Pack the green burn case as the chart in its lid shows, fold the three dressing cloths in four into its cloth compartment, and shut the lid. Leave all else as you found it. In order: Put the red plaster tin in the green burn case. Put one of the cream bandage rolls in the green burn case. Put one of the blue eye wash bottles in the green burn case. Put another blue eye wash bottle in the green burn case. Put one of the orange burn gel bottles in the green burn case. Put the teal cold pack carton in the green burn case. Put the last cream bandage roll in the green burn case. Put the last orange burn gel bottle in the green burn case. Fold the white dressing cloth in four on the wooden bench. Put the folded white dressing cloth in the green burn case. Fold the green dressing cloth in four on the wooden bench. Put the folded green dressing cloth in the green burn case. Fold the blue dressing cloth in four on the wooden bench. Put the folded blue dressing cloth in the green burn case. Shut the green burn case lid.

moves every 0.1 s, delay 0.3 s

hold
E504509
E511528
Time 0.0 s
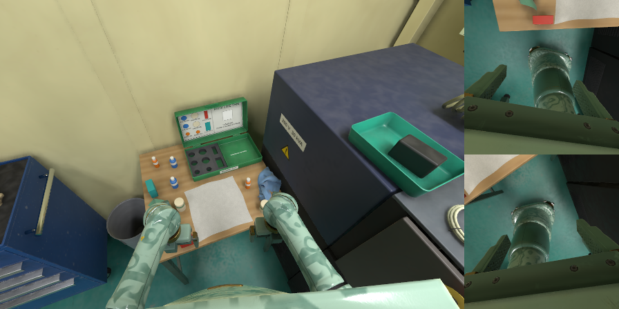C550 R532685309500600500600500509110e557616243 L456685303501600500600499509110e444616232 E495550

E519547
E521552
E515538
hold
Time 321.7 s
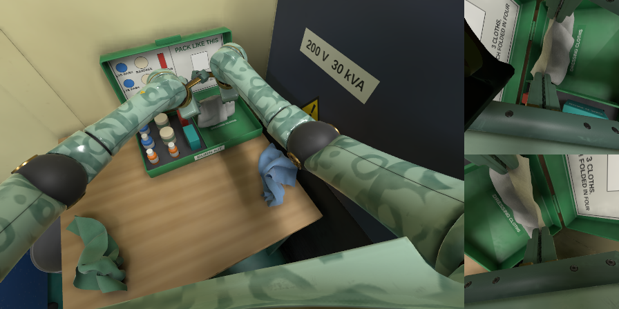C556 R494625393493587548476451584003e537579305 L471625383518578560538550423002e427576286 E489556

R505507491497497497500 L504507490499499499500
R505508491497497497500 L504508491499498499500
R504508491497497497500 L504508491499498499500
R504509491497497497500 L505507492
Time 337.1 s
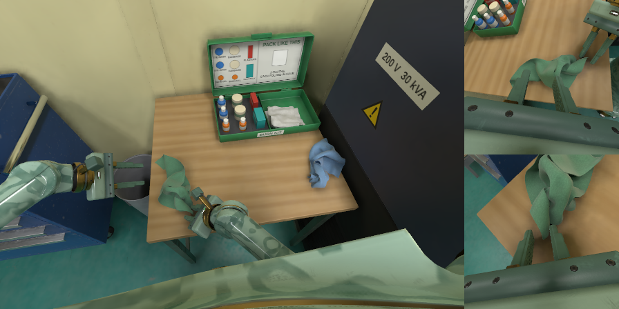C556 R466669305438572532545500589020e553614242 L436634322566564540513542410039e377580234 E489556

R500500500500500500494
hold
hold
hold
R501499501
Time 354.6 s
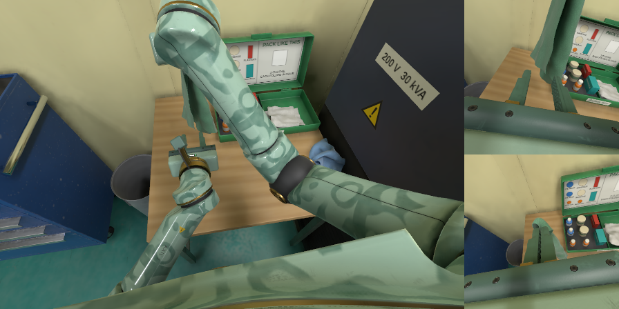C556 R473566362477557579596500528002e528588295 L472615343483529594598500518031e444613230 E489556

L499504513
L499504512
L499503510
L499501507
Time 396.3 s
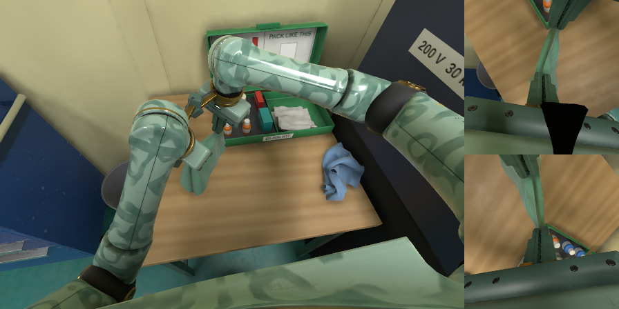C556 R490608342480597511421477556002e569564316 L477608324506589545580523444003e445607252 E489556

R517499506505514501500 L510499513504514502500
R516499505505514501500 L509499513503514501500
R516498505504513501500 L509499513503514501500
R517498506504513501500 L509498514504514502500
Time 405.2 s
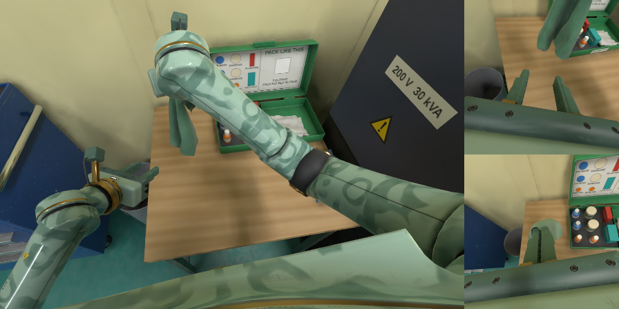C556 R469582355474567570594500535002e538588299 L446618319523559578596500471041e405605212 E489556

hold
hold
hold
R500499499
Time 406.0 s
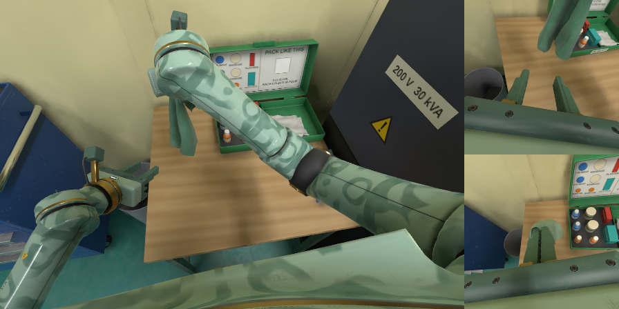C556 R469581355474566570594500535002e537588299 L445618319523558578596500471041e405605212 E489556

hold
hold
hold
hold
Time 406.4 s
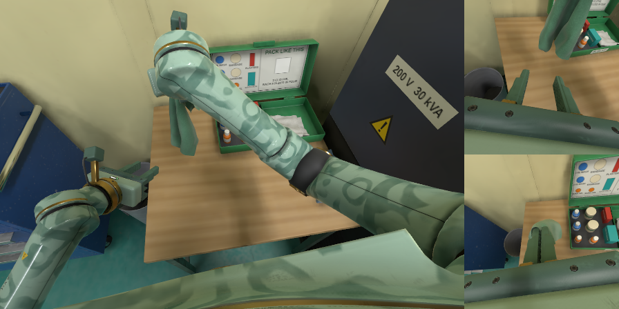C556 R469581355474566570594500535002e537588299 L445618319523558578596500471041e405605212 E489556

hold
R500499499500499500500
R500499499500497499500 L500500499500501500500
R501498498501493499500 L501500499500502499500
R501497498502490499500 L501500498501503499500
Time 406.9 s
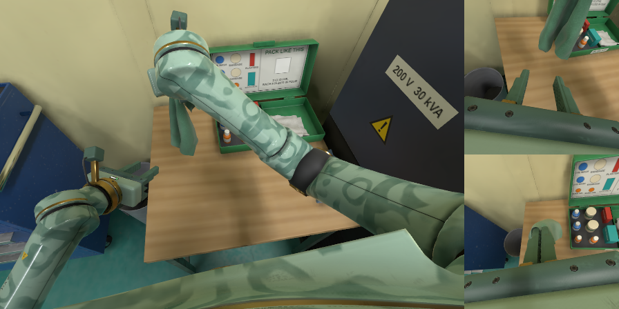C556 R469581355474566570594500535002e537588299 L445618319523558578596500471041e405605212 E489556

R501497497502488499500 L501500498502503499500
R501497496502487499500 L501501498502504499500
R500497496503486499500 L500501498502504499500
R501497496503485499500 L500501498502504499500
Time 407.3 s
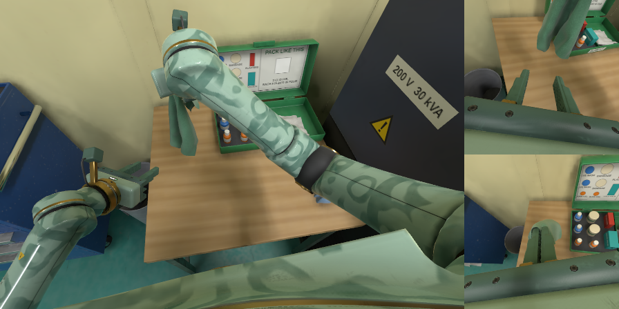C556 R469581354466565568588498547002e542588301 L446618318527557578595499468041e402604211 E489556

R501496496502485499500 L501501498502504499500
R501496496502485499500 L502501498502504499500
R501496495503485499500 L501501497502504499500
R501497495503485498500 L500501497502504498500
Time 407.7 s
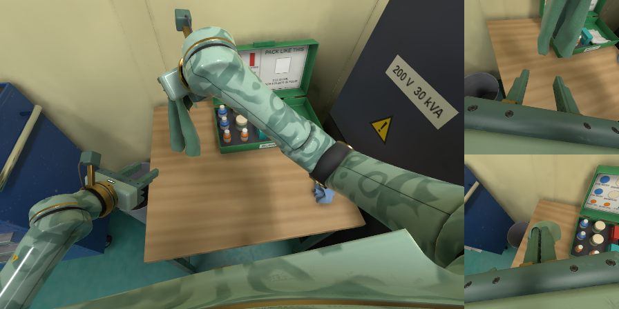C556 R469580353455564563578494562002e548588302 L446619318531555577593499463041e400602210 E489556

R501497495502485498500 L501501498502504498500
R501497495502486499500 L501501498502503499500
R501496495502486499500 L501501498502503499500
R502496495503485499500 L501501497502504499500
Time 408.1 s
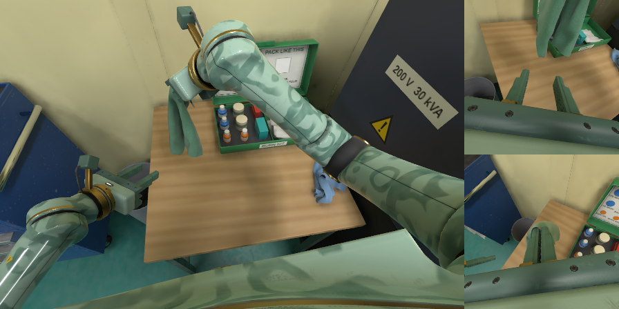C556 R469578351444563554563490577002e555586305 L446619317537552577591498458041e396599209 E489556

R502497495503485499500 L501500498502504499500
R502497495502485499500 L501501498502504499500
R502497495502485498500 L501501498502504499500
R501497495503485498500 L500501498502504499500
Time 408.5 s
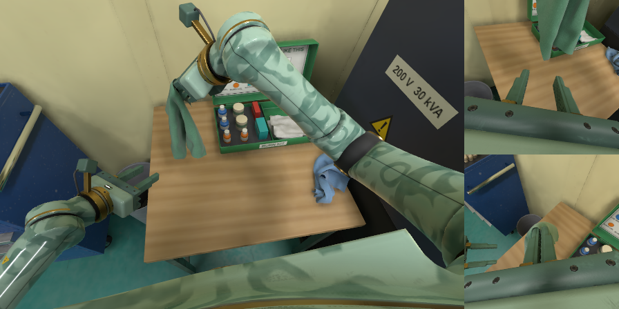C556 R470577349434562544545486588002e561584306 L447620316542549577588498453041e393597209 E489556

R501497495503485499500 L501500497502504499500
R502497495502485499500 L501501497502504499500
R503497494502486499500 L501501498502504498500
R503497494502486499500 L500501498502504498500
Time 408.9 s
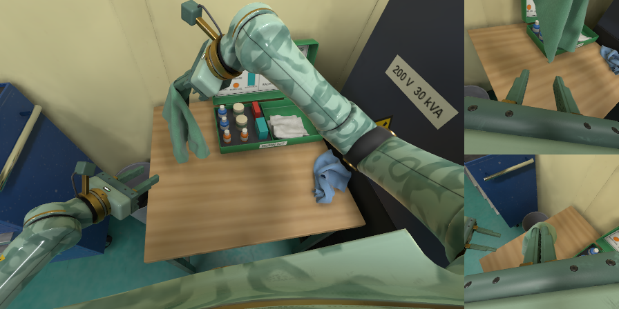C556 R470576347428562531525481595002e565582308 L447620315546546575586498448041e389594209 E489556

R502497494503485499500 L501500497502504499500
R502496494503485498500 L501501497502504499500
R503496494503485498500 L501501498502504499500
R503497494502485499500 L501501498502504499500
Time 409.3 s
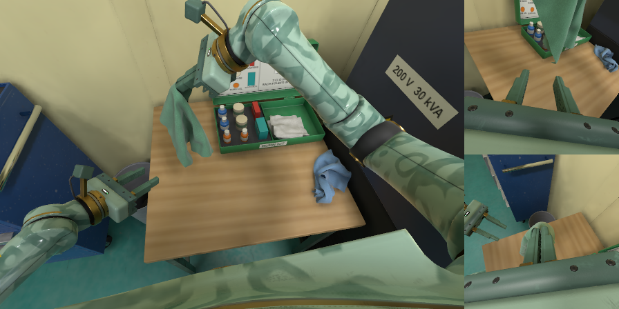C556 R471574345424562518505478597002e568580309 L447621314552543574582498443041e385590210 E489556

R503498495502485499500 L501501497502504499500
R503497495502485499500 L501501497502504499500
R504497494503485498500e496494504 L501500497502504499500
R504497494503486498500 L501500498502504499500
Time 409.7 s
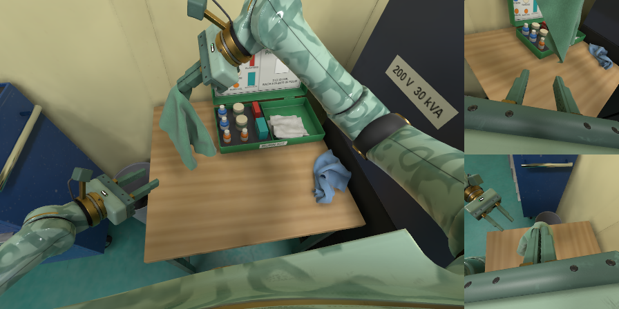C556 R472573342422563504484474595002e568577311 L448622313556540572579499439041e381586212 E489556

R503497494503486499500 L501500498502504498500
R503497495502485499500 L501501497502504498500
R503497496502487498500 L501501497502504499500
R503498496502489498500 L500501498501503500500
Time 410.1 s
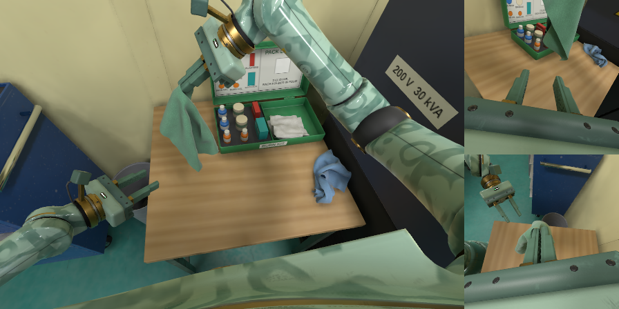C556 R474572340424565491464471589002e567574313 L448622313561537570576499435041e377581216 E489556

R503498497502492499500 L499500499501502500500
R502499497501494500500 L500500498
hold
hold
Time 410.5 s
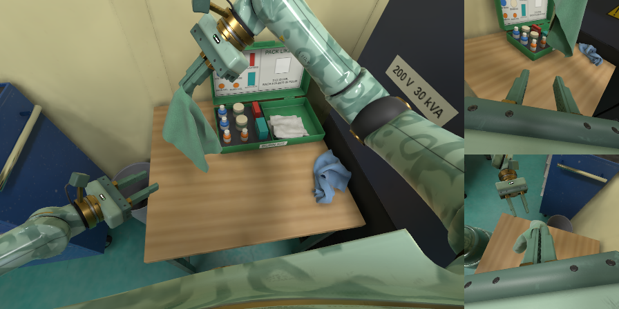C556 R475571339428567479448469580002e566571315 L448623312565535568573500431041e371573223 E489556

hold
hold
L501499500
hold
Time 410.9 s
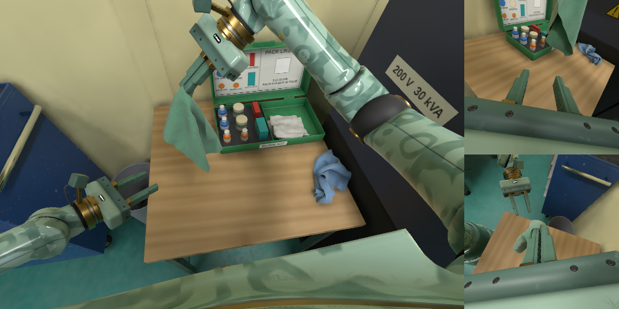C556 R475571338429567477445469578002e565570315 L448623311565535568572500431041e370571225 E489556

L501499500
hold
hold
hold
hold
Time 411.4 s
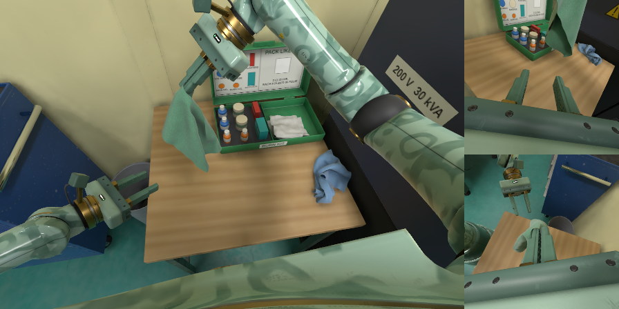C556 R475571338429567477445469578002e565570315 L448622312565535568572500431041e370571225 E489556

L502500502500502499500
L503501504501503498497
L503501509501505498500
L506502511501507497500
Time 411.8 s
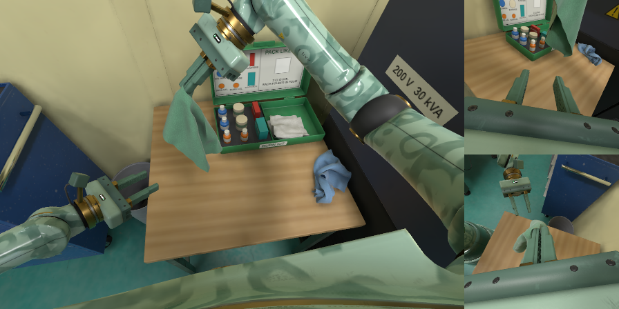C556 R475571338429567477445469578002e565570315 L448622312565535568572500431041e370571225 E489556

L507502515502509496500
L508503515502511496500
L508504516503512496500
L508504517503512496500
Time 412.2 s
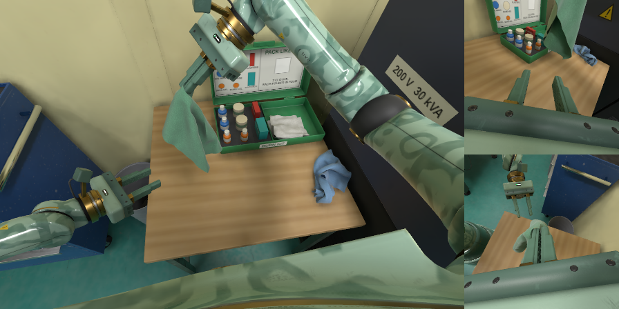C556 R475571338429567477445469578002e565570315 L450623315571531564567499426038e369565237 E489556

L509504516502511496500
L509503516502511496497
L508504516502511496500
L508504517502511496500
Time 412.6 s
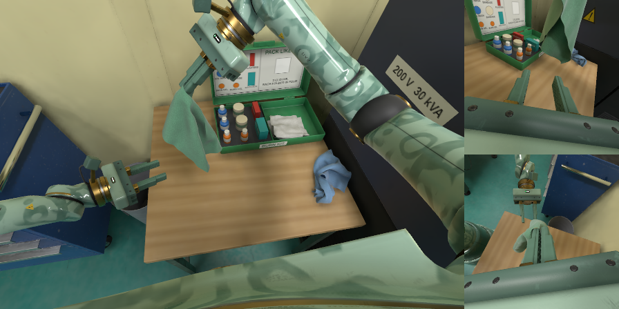C556 R475571338429567477445469578002e565570315 L453625322582524552554498416038e373562253 E489556

L508504517503511495500
L508503516503511495500
L507503513502509496500
L506502512502508497500
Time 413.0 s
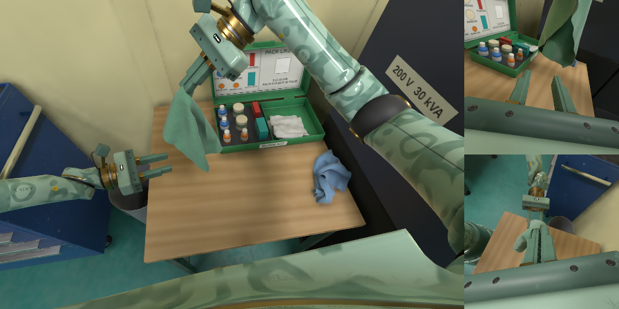C556 R475571338429567477445469578002e565570315 L456627329591517539540498408035e382563265 E489556

L504502508501506498500
L503501505501504499500
hold
L501499501
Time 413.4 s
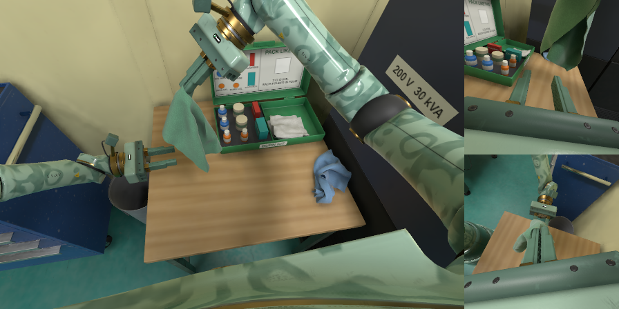C556 R475571338429567477445469578002e565570315 L459628335597510524524499403035e395569275 E489556

hold
hold
L502500500500500498497
L504501501501501497500
L508501502501502495500
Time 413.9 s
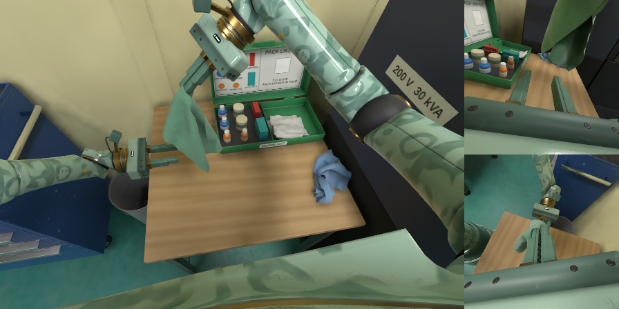C556 R475571338429567477445469578002e565570315 L460628336597509522522500402035e396570276 E489556

L510501502501502494500
L507501500e511514499
L503500499500501498500e502514492
R500499499 L500499499500500499500e498514488
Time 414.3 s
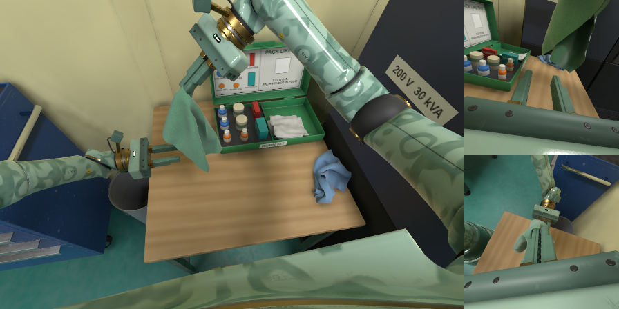C556 R475571338429567477445469578002e565570315 L461628337598505521521499402032e400572277 E489556

L499500500e497514488
Le498513488
Le500514488
Le502513488
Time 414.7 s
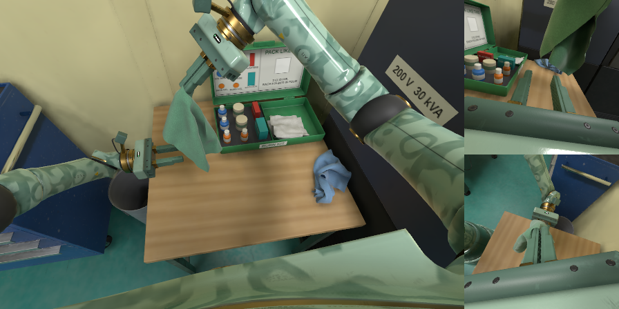C556 R475571338429567477445469578002e565570315 L463629337598501519519499402032e402578275 E489556

Le504514488
Le505514489
Le506513490
Le507513491
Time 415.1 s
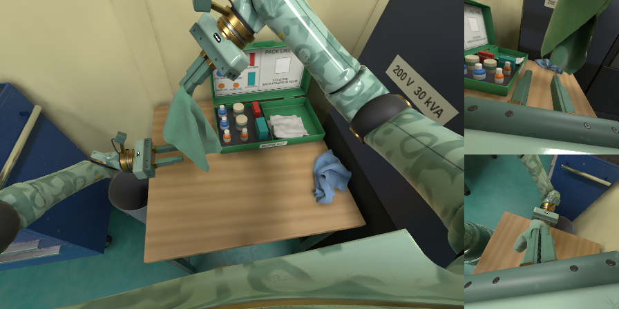C556 R475571338429567477445469578002e565570315 L463629337598501519519499402032e402584270 E489556

Le509513491
L500500499e510513491
Le511512492
Le512511493
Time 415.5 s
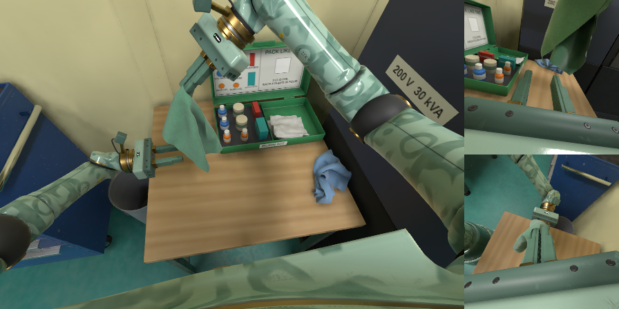C556 R475571338429567477445469578002e565570315 L463628337598500519519499402032e405589266 E489556

Le514511494
L501500500500500500497e515509497
L506501501501502497497e519502508
L513501502501503492500
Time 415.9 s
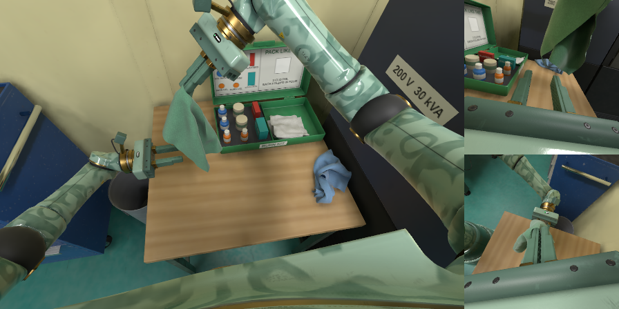C556 R475571338429567477445469578002e565570315 L463629337598500519519499402032e411595262 E489556

L517501504501503491500
L517501503502503492500
L514498502502502495500
L513496502501501497500e518488517
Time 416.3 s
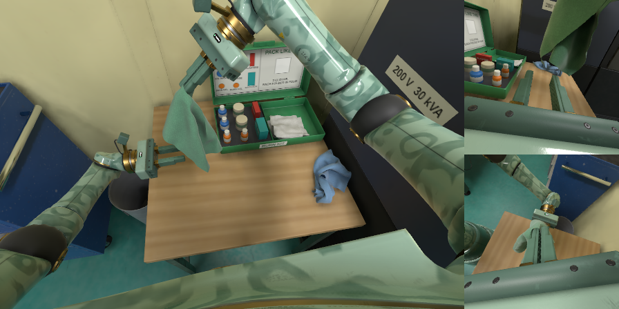C556 R475571338429567477445469578002e566570315 L465629338598495517517499402029e417596266 E489556

L513497501e512494508
L513498502
L514499502
L514500502
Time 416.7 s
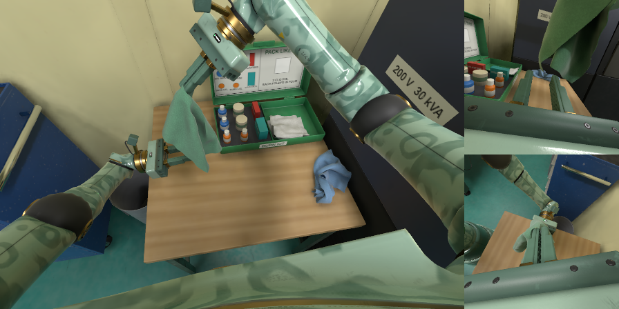C556 R475571338429567477445469578002e565570315 L471629339598486514515500401029e427589277 E489556

L514499502
L513498502e502506496
L512498501e499509493
L512498501e500507494
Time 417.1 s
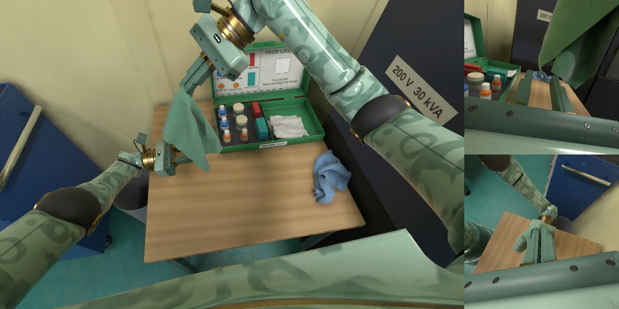C556 R475571338429567477445469578002e565570315 L477629340598486514514500401029e431588278 E489556

L511498501e503505498
L510499501500500500500e503502499
L507499501e503501500
L505499501e502501500
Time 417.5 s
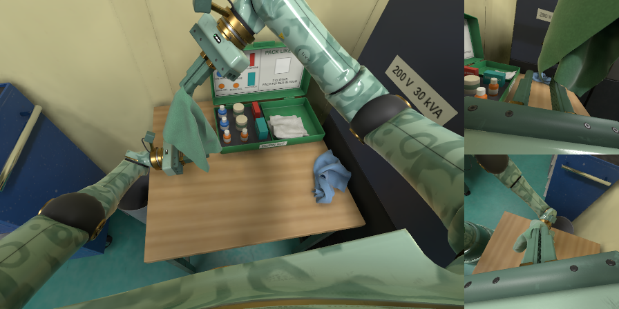C556 R475571338429567477445469578002e565570315 L483628341598486514514500401029e432590276 E489556

hold
hold
hold
hold
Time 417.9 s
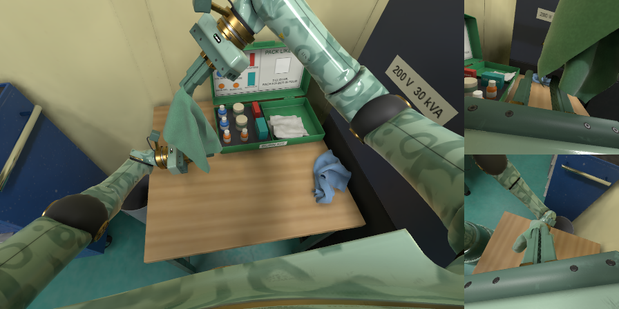C556 R475571338429567477445469578002e565570315 L486627341598486514514500401029e433591276 E489556

hold
L500499499500500500497
hold
L500500499500500500497
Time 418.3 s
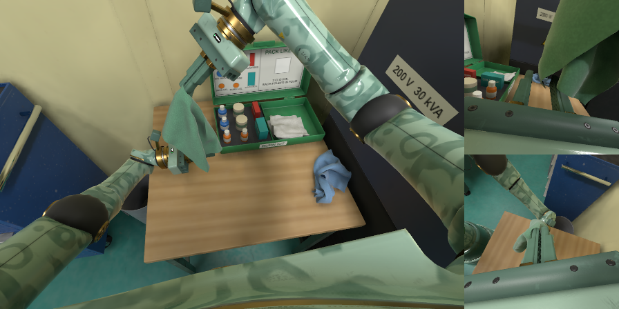C556 R475571338429567477445469578002e565570315 L486627341598486514514500401029e433591276 E489556

hold
L500499500500500500497
L500499500
L500500499500500500497
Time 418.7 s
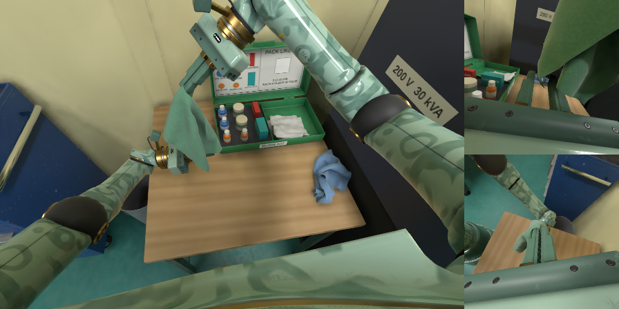C556 R475571338429567477445469578002e565570315 L486627341598486514514500401023e433591275 E489556

hold
L500499500500500500497
L500499500
L500499500500500500497
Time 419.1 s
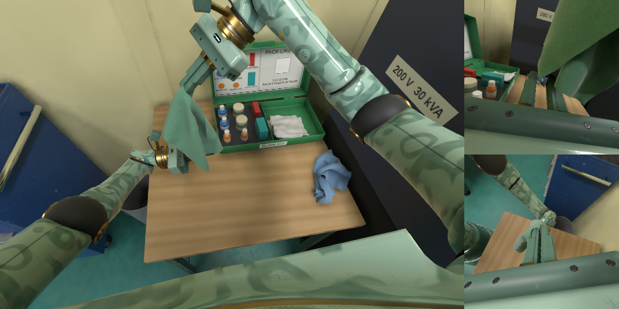C556 R475571338429567477445469578002e565570315 L486627341598486514514499401017e433591275 E489556

L500500499
L500500499500500500497
hold
L500499500500500500497
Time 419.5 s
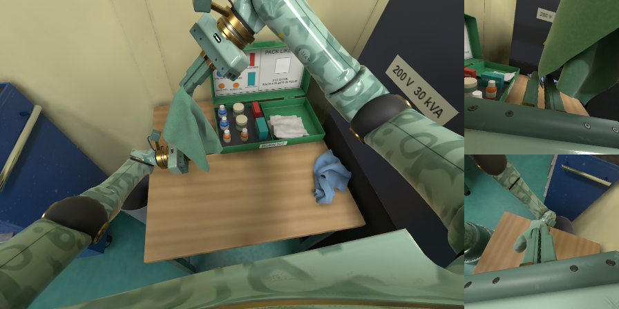C556 R475571338429567477445469578002e565570315 L486627341598486514514499401011e433591275 E489556

hold
hold
hold
hold
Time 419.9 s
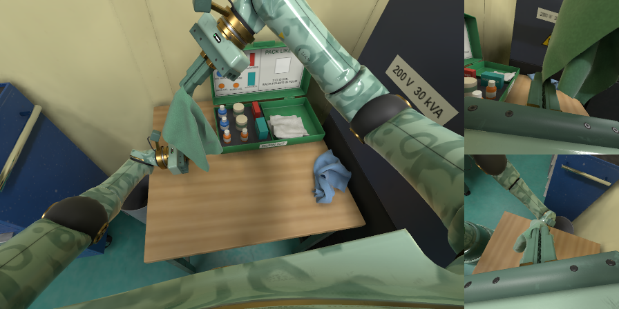C556 R475571338429567477445469578002e565570315 L486627341598486514514499401002e433591275 E489556

L500500499500500500507
hold
hold
hold
hold
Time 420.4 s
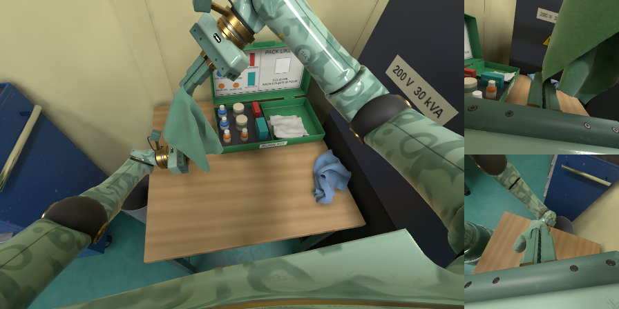C556 R475571338429567477445469578002e565570315 L486627341598486514514499401002e432591275 E489556

hold
R501500500500502500500 L499499499
R502501500499504500500 L498498499500500501500
R504503500498507500500 L496497498500499502500
R506505500497510500500 L493496497500498503500
R508506500496513500500 L491495495499498503500
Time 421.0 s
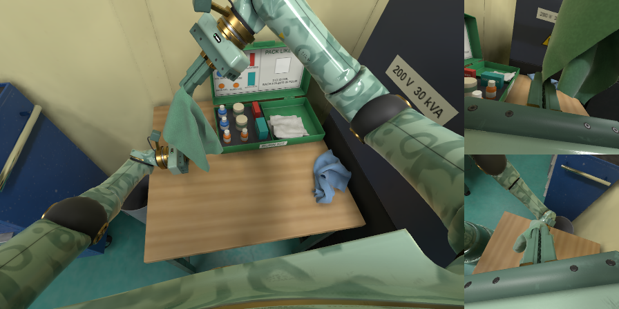C556 R475571338429567478446469578002e566570315 L486627341598486514514499401002e432592275 E489556

R509507500495516500500 L490494495499498503500
R510507501495516500500 L490494495499497503500
R510508501496516500500 L490494495499497504500
R510508501496516499500e513510490 L490494495499498504500
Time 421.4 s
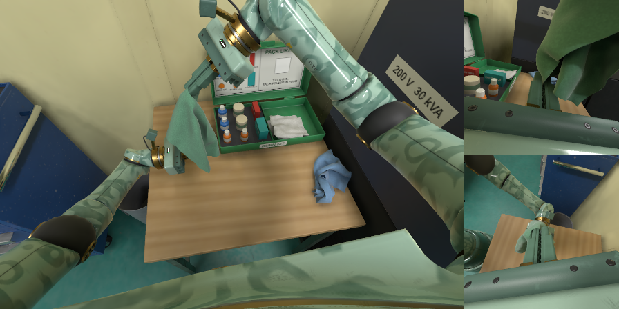C556 R478573339427566485457472586002e570573313 L484626340598490516516499401002e426597267 E489556

R510508501495516499500 L490494495499498504500
R510508501495516500500 L490494495499498503500
R510508501496516500500 L490495495499498503500
R509509501496516500500 L489494495500498504500
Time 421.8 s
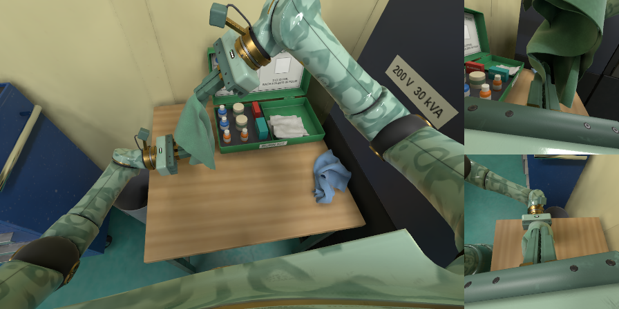C556 R482577339425566498479478595002e577577309 L479624338598496520520499402002e419601260 E489556

R508510500496516500500 L489494495500498504500
R506512500496517501500 L489494495499497503500
R504514500497517502500 L490494495499497503500
R503516500498516502500 L490494495499498504500
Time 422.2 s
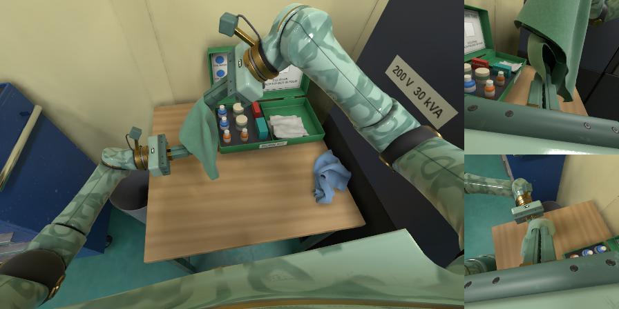C556 R486580340426566511502485599002e582580305 L475622336597502523523499403002e414602254 E489556

R502517499498516502500e499518485 L490494495499498504500
R502517499498517502500e497519484 L490495495499498504500
R502516499498517502500e496518484 L490494495499498503500
R502517499498517502500 L489494495499498504500
